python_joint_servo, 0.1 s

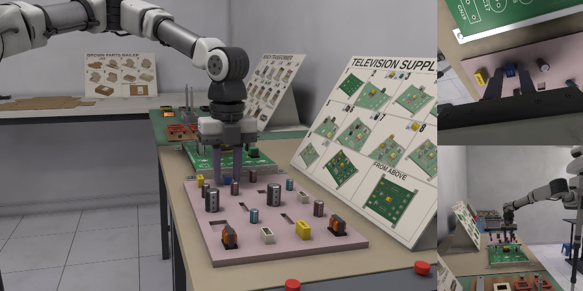R joints -65 105 106 113 82 70 -146, 684 90 29, 0 0 -100, 98 20 0, 29. Torso joints 612. Base. Camera 659 -623 279, 1 97 -25, 100 -1 0
arm.servo_j([-1.133, 1.829, 1.858, 1.978, 1.439, 1.214, -2.557])
arm.gripper.move(0.029)
torso.move(0.612)
base.move(0.000, 0.000, 0.000)

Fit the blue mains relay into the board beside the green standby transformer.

arm.servo_j([-1.132, 1.830, 1.858, 1.977, 1.440, 1.215, -2.557])
arm.gripper.move(0.000)
